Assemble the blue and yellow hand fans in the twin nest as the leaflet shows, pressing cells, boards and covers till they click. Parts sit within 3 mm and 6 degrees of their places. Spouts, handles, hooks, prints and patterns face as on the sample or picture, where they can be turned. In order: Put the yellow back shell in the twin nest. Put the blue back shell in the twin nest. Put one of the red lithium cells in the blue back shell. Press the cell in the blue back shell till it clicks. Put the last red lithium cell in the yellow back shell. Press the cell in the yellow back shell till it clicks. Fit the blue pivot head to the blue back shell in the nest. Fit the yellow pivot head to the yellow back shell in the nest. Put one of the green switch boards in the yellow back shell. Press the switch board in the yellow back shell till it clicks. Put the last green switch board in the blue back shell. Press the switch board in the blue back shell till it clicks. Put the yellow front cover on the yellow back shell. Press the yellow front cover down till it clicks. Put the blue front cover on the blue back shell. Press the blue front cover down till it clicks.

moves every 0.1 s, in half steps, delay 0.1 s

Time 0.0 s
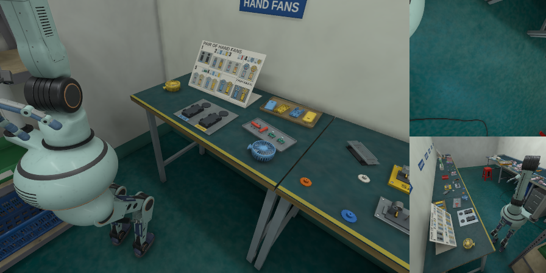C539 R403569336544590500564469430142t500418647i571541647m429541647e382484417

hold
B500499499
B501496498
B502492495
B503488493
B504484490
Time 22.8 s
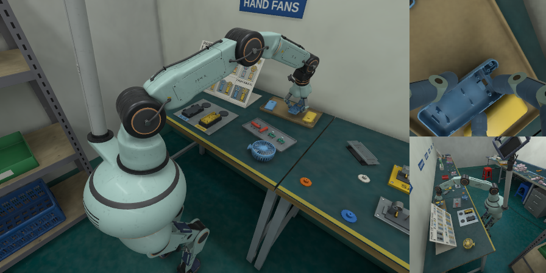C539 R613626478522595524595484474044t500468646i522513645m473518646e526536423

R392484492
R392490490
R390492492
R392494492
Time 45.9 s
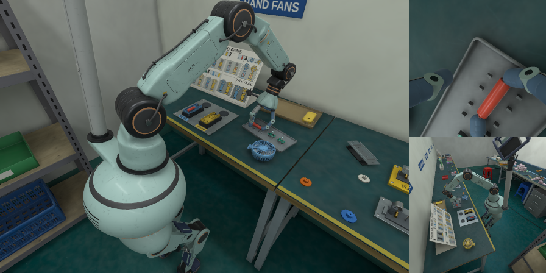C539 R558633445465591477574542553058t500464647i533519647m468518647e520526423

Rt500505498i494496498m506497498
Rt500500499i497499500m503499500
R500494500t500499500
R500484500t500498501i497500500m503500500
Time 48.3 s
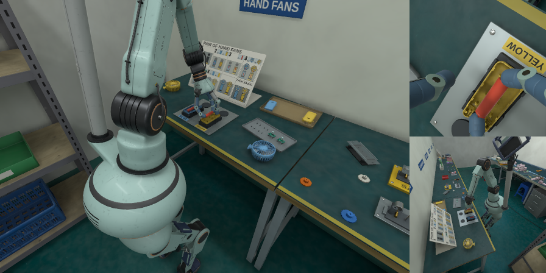C539 R507622452530591471434542562055t500466647i531517647m469517647e474495421

R500502500i490498498m510499498
R498510500496502504500
R496520498493504505500
R498524500496504504500
R500520500i489498498m511499498
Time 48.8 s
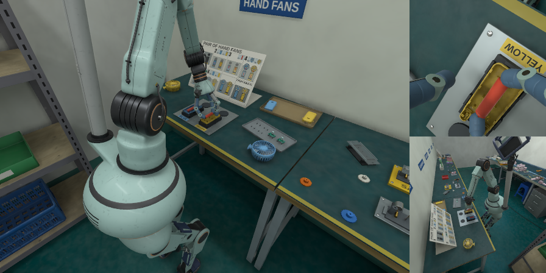C539 R506624452528590468434542562055t500466647i531517647m469517647e476498424

hold
R498504500
Ri489499498
R500500500m512499498
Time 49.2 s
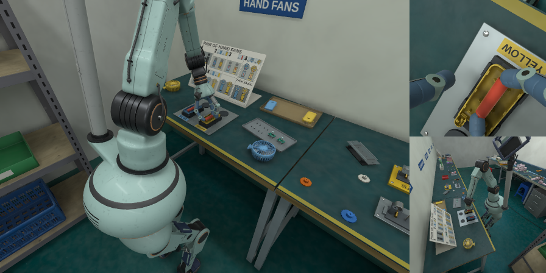C539 R506626452527590467434542562054t500466647i531516647m469517647e476499426

Rt500494500i495503499m507502498
Rt500492500i498505499m504504498
Rt500493500i499505499m503504498
Ri500505499m502503498
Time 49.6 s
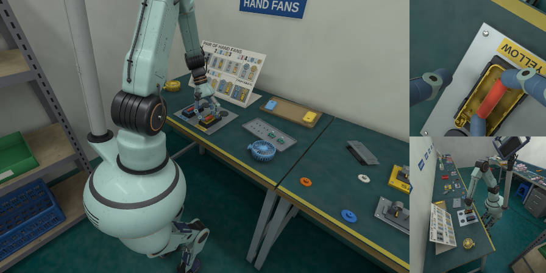C539 R506626452527590467434542562061t500459647i531518646m468520646e476498425

Ri501505500m501502499
Ri502505500m500502500
Ri503504500
Ri504504501m499501501
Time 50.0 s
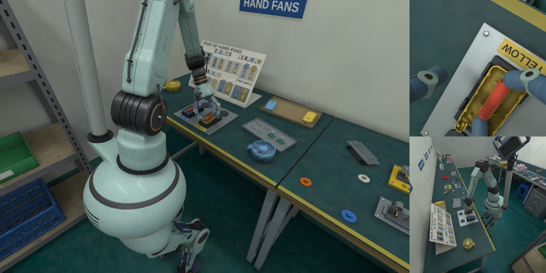C539 R506626452527590467434542562064t500458647i531520645m467522646e476498425

R500500500i505504501m498501501
R500494500i506504502
R498488500i507504501m497501500
R498484500i506503501m497500500
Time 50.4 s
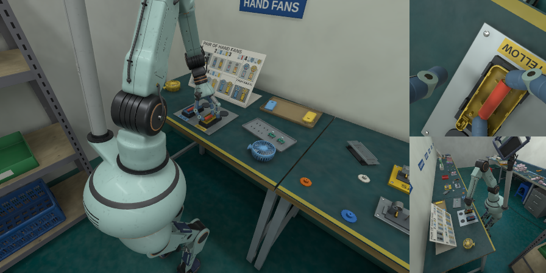C539 R506625452527591467434542562068t500458647i535523646m466522646e476498424

R500484500i502499500m498499500
Ri500497500
Ri499497500
R500500500
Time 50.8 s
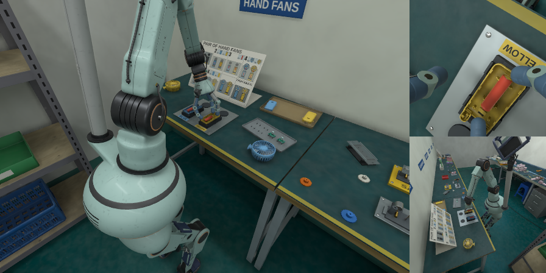C539 R506623452527590467434542562071t500457647i538522647m463522646e475497423

Ri499499500
Rt500505500i495497500m504497500
R500500500504500502500
R498500502506500505500t500505500i495497500m504497500
R498500502507500507500t500505500i495497500m504498500
R498500502509500507500t500505500i495497500m504498500
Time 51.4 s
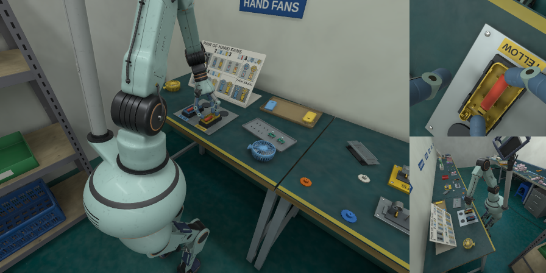C539 R506623452525592470433539563060t500463647i533519647m467519646e475496421

R498500500511500509500t500505500i495497500m504498500
R498502500513500511500t500505500i495497500m504498500
R498502500513500511500t500505500i495497500m504498500
R500500500513500511500t500505500i495497500m504498500
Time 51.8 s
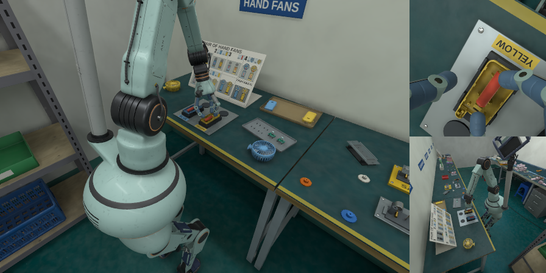C539 R505623452519595477431530566049t500469647i528516647m471517646e476494418

R498500500513500511500t500505500i495497500m504498500
R498502500513500511500t500505500i495497500m504498500
R498502500513500511500t500505500i495497500m504498500
R500502500513500510500t500505500i495497500m504497500
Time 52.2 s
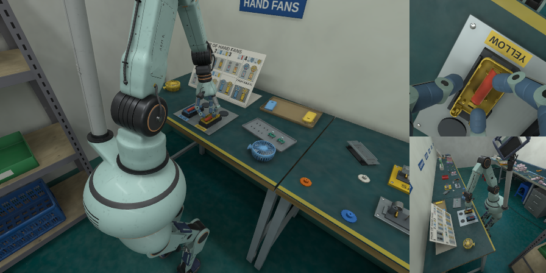C539 R505624453510599487429516568035t500476647i521512647m476514646e476492413

R500504500513500510500t500505500i495497500m504497500
R500504500513500510500t500505500i495497500m504497500
R500502500511500509500t500505500i495497499m504498500
R500502500507500507500t500505500i495497499m504498500
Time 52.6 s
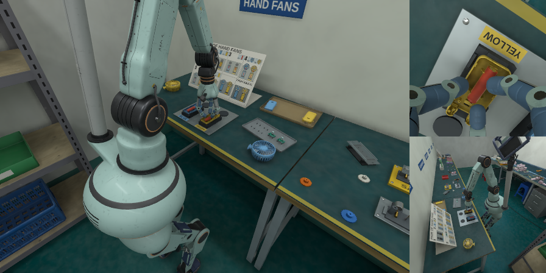C539 R504624453503600497428504569022t500482647i515509647m481511646e477492411

R500506500506500505500t500505500i495497500m504498500
R500510500504500502500t500505500i496498500m504498500
R500516500t500505500i496498500m504498500
R500520498t500505500i495497500m504497500
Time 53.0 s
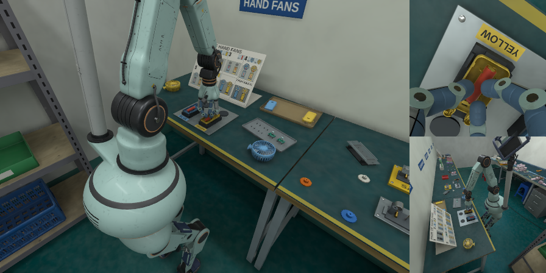C539 R504626453500600501428500569011t500488647i510506647m486508647e479492412

R500520500t500505500m504497500
R500524498t500505500i496498501
R502526498i496499500m505499500
hold
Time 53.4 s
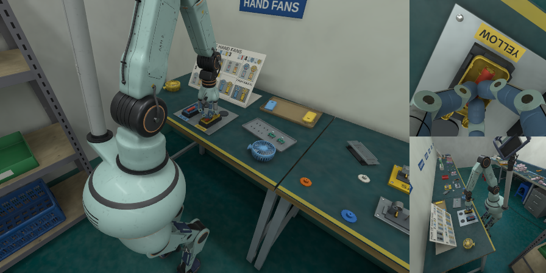C539 R504627453501600502428499569002t500492648i506502646m489504646e479493412

R500524498m502501502
Ri499500502m502501502
Rt500494498i508506502m497504502
R500520498t500483499i521514502m484512502
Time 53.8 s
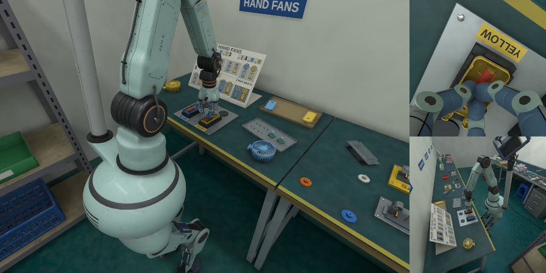C539 R504627453501600502428499569000t500490648i505502645m492503645e479493412

R500516498t500474499i535522500m470520501
R498502498t500466499i547530499m454529500
R498490498t500457500i558534495m443534496
R505480494t500474499i531518498m466520497
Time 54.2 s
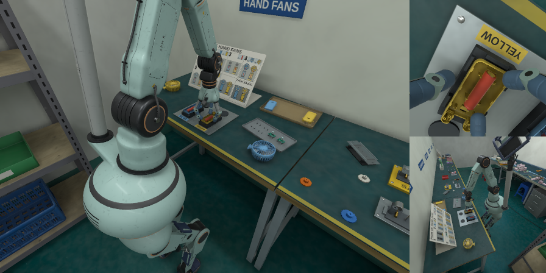C539 R504627453500600501428500569092t500452647i549530644m452529645e479493412

R513472489t500489500i505502502m494503501
R523476476500498500500t500499500i491494505m508494504
R532484467500496500500i490494504m510494504
R538488462500496500500m506496502
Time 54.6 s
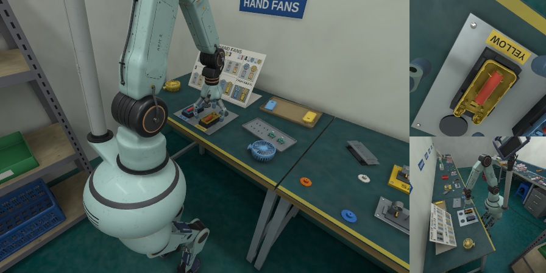C539 R509622448500600501427500568107t500441647i554532646m446532646e477490407

R541492458500496500500
R543496457500496500500i499499500
R543498457500496500500
R543498457498496500500
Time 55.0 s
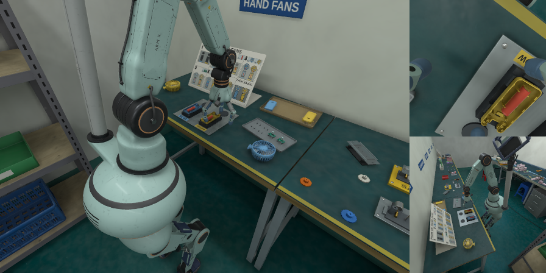C539 R518621439500600502425499566103t500441647i551530647m449530647e479490403

R543500457498496500500
R543502457500496500500
R541502456500494500500
R541502456498494498500
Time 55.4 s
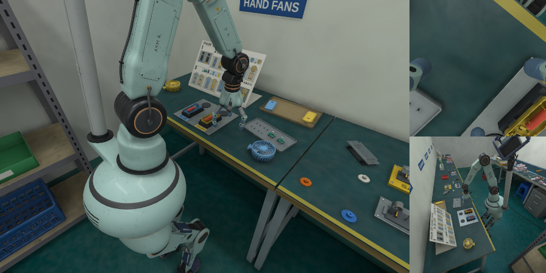C539 R527621430499600501422499563103t500441647i551530647m449530647e482490401

R541502456498494498500
R543500457
R543500457500496500500
R541502456500494500500
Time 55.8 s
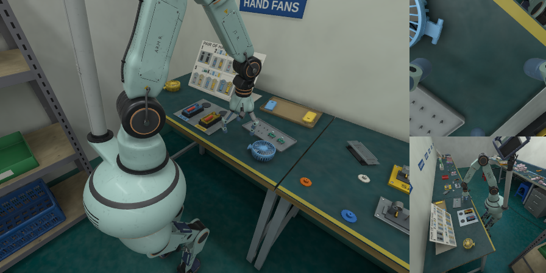C539 R537621420500600501420499560103t500441647i551530647m449530647e486491399

R541502456500494500500
R543502457498496498500
R543502457498496498500
R541502458500496500500
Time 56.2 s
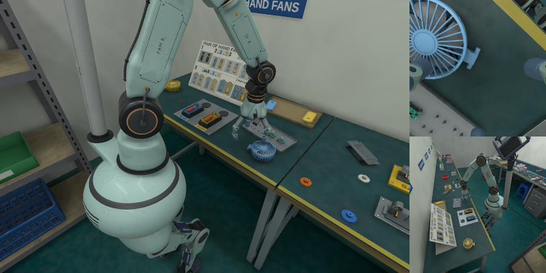C539 R546621411500600501418500557103t500441647i551530647m449530647e491493397

R539502460500496500500
R534502466498496500500
R529500471498496500500
R521500476500496500500
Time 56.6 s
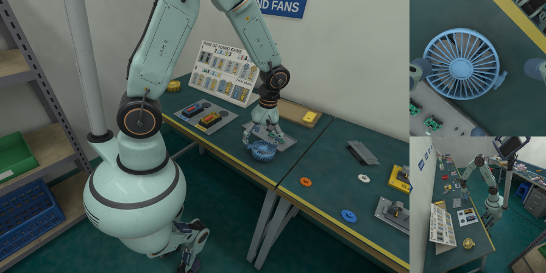C539 R553621403500600501416499554103t500441647i551530647m449530647e496495395

R518500482500496498500
R511500487
R507500493
R504500496500498500500
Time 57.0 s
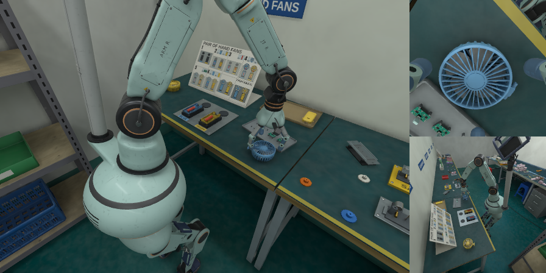C539 R556621400500600501415500553103t500441647i551530647m449530647e498495394

hold
R500502500500500500500
hold
hold
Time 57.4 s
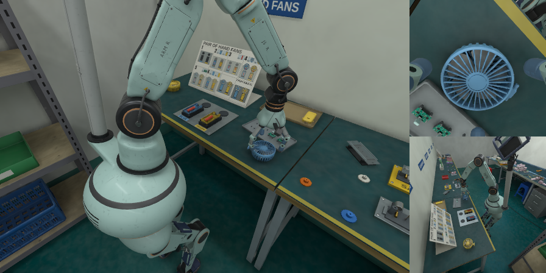C539 R556622400500600501415500552103t500441647i551530647m449530647e498496394

hold
R500506502
R500514502
R500524500
R500530500
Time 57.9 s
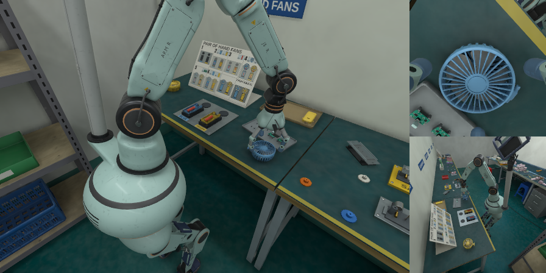C539 R556625400500600501415500552103t500441647i551530647m449530647e500497395

R500526500
R500520500
R500510500498500498500
hold
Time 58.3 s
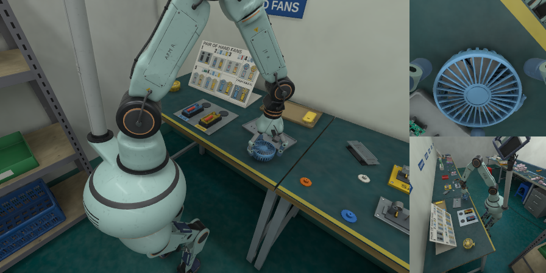C539 R557629400501600500415501552103t500441647i551530647m449530647e503499395

R498500500500500500500
hold
hold
Rt500505500i495497500m505497500
Rt500511500i490494500m510494500
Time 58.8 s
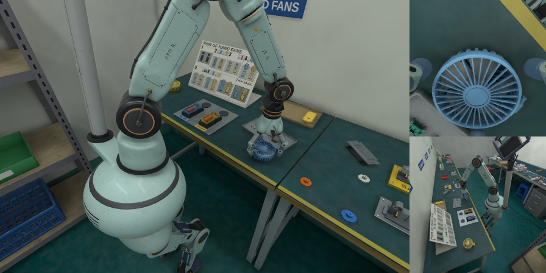C539 R556629400501600500415501552103t500441647i551530647m449530647e503499395

Rt500506500i496497500m504498500
Rt500501500i496497500m504498500
Rt500504499i491495499m508495499
Rt500510499i485492498m514491498
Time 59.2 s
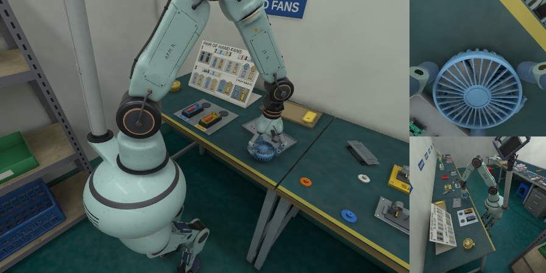C539 R556629400501600500415501552086t500448647i544525646m456525647e503499395

R500498500
R500488500m513494499
R498476504500496500500
R487466525500490500500
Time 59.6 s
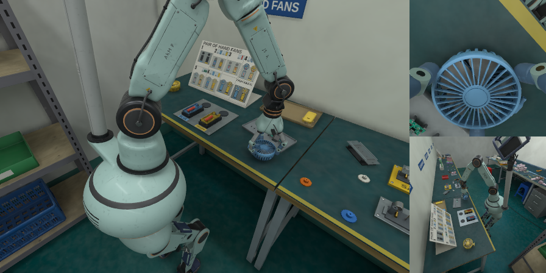C539 R556626400501600500414500551084t500449646i542524646m457524647e501497395

R474462549500484500500
R460466572500478500500
R450472587500472500500
R445480594500470500500
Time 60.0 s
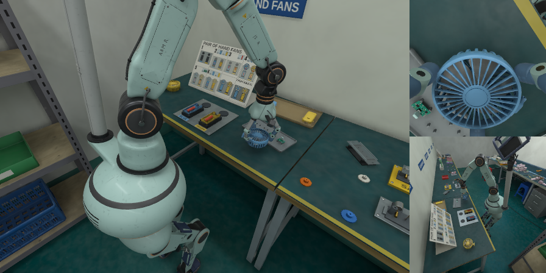C539 R548619415501600500407501537084t500449647i543524646m457524647e491493398

R443486596500468502500
R445488598500464502500
R445488598502462500500
R445488596502460500500
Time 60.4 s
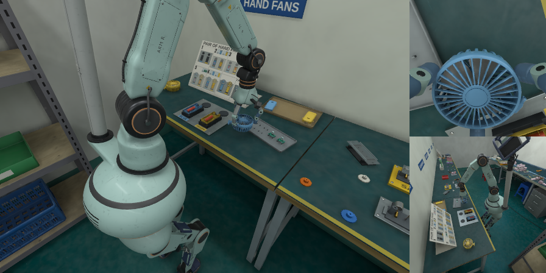C539 R536616435501600500401501512084t500449647i543524646m457524647e485492403

R445488596502460502500
R445490596502458502500
R445490596502460502500
R445490596500460500500
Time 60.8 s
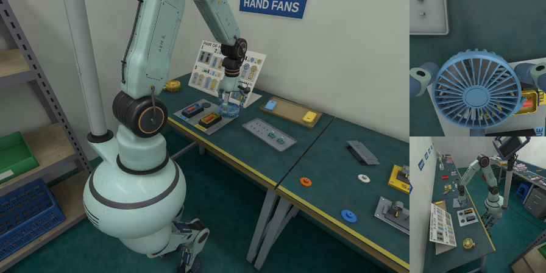C539 R524614456501600500402501481084t500449647i543524646m457524647e482492409

R445490598500458500500
R445492598502460502500
R445494596502462502500
R445502596502464500500
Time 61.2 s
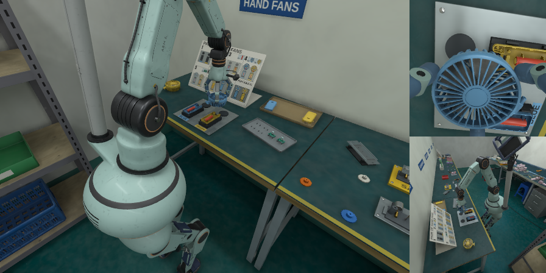C539 R512612477501600500412501453084t500449647i543524646m457524647e480495418

R445514592500466500500
R457532576502470502500
R470544555502474502500
R483542528502478500500
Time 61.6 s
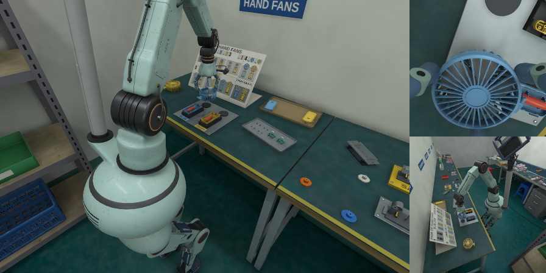C539 R502618494501600500425500434084t500449647i543524646m457524647e479502430

R493530509502484500500
R500516500502490500500
Ri488493499m514495498
R500500500500500500500
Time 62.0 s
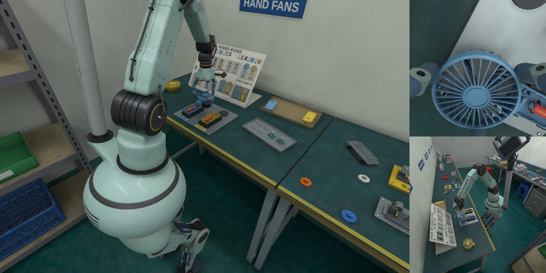C539 R501622495501600501431501427084t500449647i543524646m457525647e479504432

hold
R500500500
R500508498
R500516498502502502500i486493498m512493498
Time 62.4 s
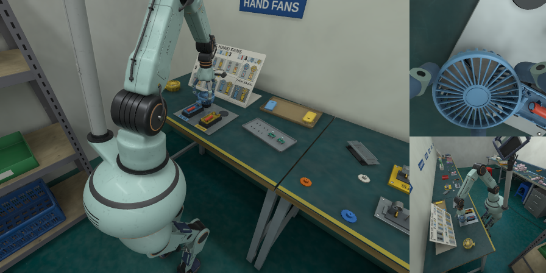C539 R501623495501600500431501428084t500449647i544524647m458525646e480504433

R500518498
R500516498
R500510500
hold
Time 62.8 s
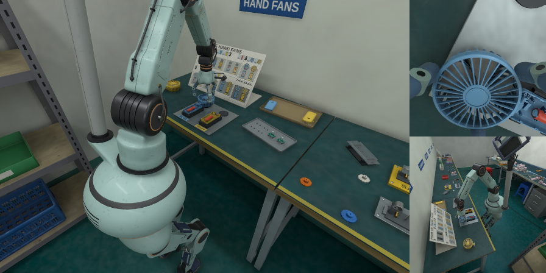C539 R501626495500600501430501428084t500449647i543524646m458525646e480506434

hold
Rt500504500i493497500m506497500
Rt500501500i500500501m500500501
Rt500498500i502501500m498501500
Rt500496500i503502500m497502500
Rt500492500i507504500m493504500
Rt500494500i506504500
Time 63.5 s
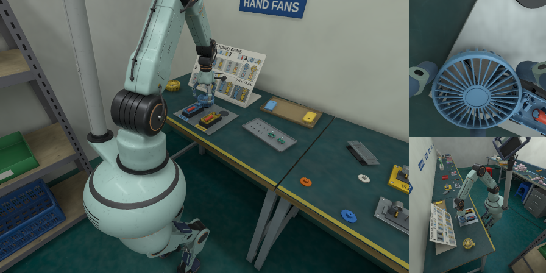C539 R501626495500600501430501428093t500444647i547526647m454527647e480506434

Rt500497500i503503500
hold
R500496500
R500492500
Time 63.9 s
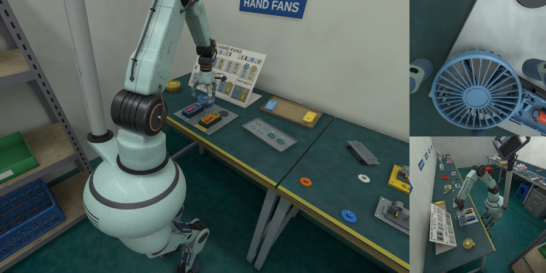C539 R501626495500600501430501428101t500441647i550529647m450529647e480505434

R500482500
R500474500
R500472500
R500478500
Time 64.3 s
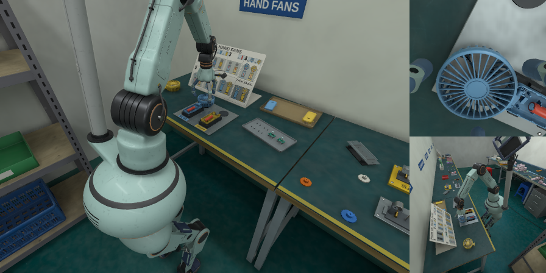C539 R501621495500600501430501428101t500441647i550529647m449529647e479503431

R500486500
hold
hold
hold
R493500509500506500500t500499500i501501500m499500500
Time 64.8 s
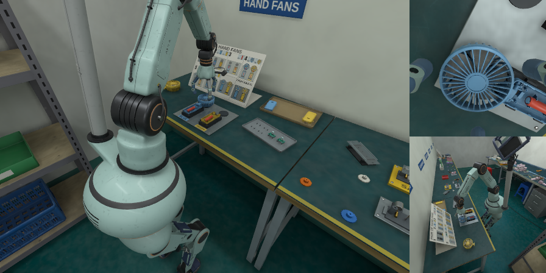C539 R501619495500600501430501428101t500441647i550529647m449529647e479503431

R482498520500512500500
R464498538500516500500
R446496554500518500500i501500500
R434496567500522500500
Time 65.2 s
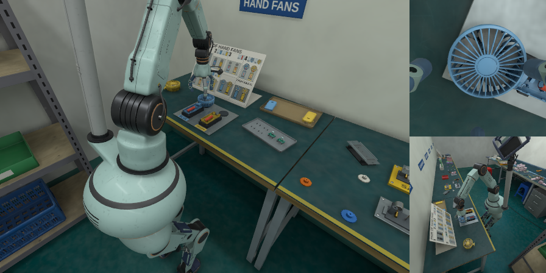C539 R494618502500600501423501436102t500441647i551530647m449529647e476505435

R425496576500524500500
R421494580500526500500
R420494582500526500500
R420494582502526500500
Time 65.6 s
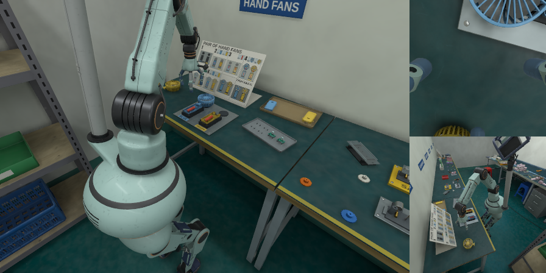C539 R477617519500600500412500452102t500441647i551530647m449529647e469512445

R420496582502528500500
R421498580502526500500
R421502580502524500500
R429510573502524500500
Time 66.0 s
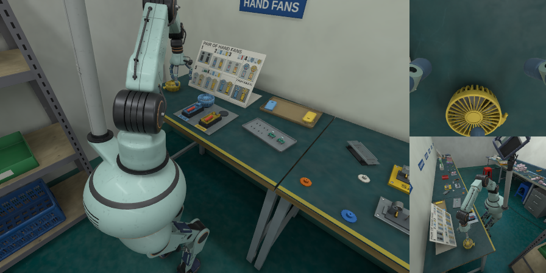C539 R460616537501600501405501470103t500441647i551530647m449529647e461524456

R443520558502522500500
R466522536502516502500
R482522518500512502500
R495514506500508500500
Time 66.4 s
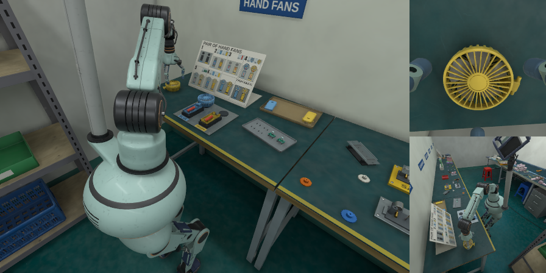C539 R451621546500600500401500483103t500441647i551530647m449529647e456534463

hold
hold
hold
R500506500
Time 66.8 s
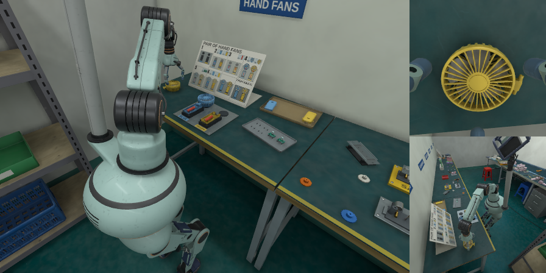C539 R451621546500600501401500485103t500441647i551530647m449529647e456535463

R500514500
R498524500
R498528498
R500524500
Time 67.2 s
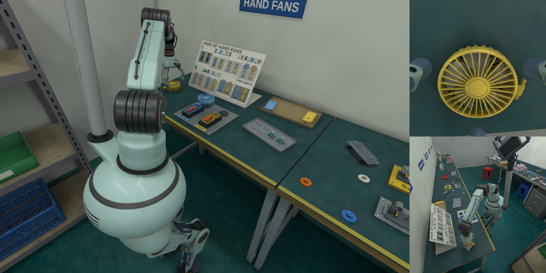C539 R450626546500600501401500485103t500441647i551530647m449529647e456536464

R502518500
hold
hold
R500500500
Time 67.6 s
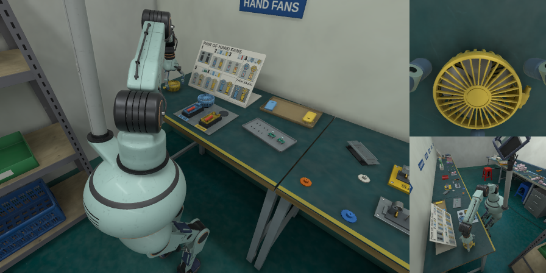C539 R451628546500600501401500485103t500441647i551530647m449529647e456537464

hold
Rt500506500i496497500m505498500
Rt500502500i499499500m501500500
Rt500505500i494497500m506497500
Rt500508500i496498500m504498500
Ri496498500
